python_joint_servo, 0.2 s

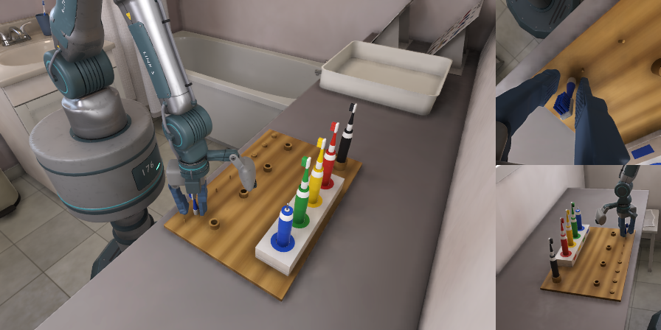R joints 22 31 130 0 19 50, 406 -150 33, 0 0 -100, 95 30 0, 29. Torso joints 189. Camera 666 -603 616, -21 73 -65, 96 28 0
arm.servo_j([0.380, 0.538, 2.266, 0.005, 0.340, 0.877])
arm.gripper.move(0.029)
torso.move(0.189)

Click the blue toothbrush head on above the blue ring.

arm.servo_j([0.384, 0.548, 2.270, 0.006, 0.328, 0.871])
arm.gripper.move(0.000)
